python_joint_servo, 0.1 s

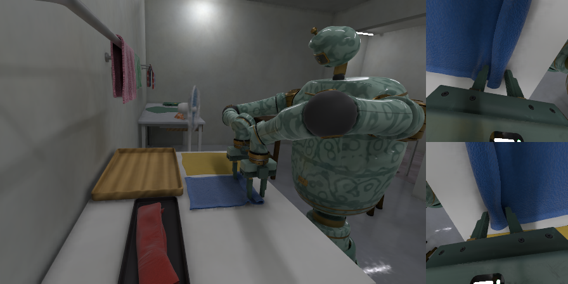R joints 81 33 -87 121 111 -111 33, 375 -96 22, -3 1 -100, 100 1 -3, 36. L joints 105 22 -113 117 111 -81 28, 375 60 23, -3 -1 -100, -100 -1 3, 36. Torso joints 297. Base. Camera 693 702 386, -23 -94 -26, -97 22 6
right.servo_j([1.407, 0.568, -1.521, 2.103, 1.939, -1.937, 0.577])
right.gripper.move(0.036)
left.servo_j([1.832, 0.376, -1.973, 2.036, 1.931, -1.408, 0.484])
left.gripper.move(0.036)
torso.move(0.297)
base.move(0.000, 0.000, 0.000)

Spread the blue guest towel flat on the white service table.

right.servo_j([1.431, 0.571, -1.526, 2.137, 1.938, -1.945, 0.610])
left.servo_j([1.853, 0.383, -1.969, 2.065, 1.924, -1.410, 0.508])
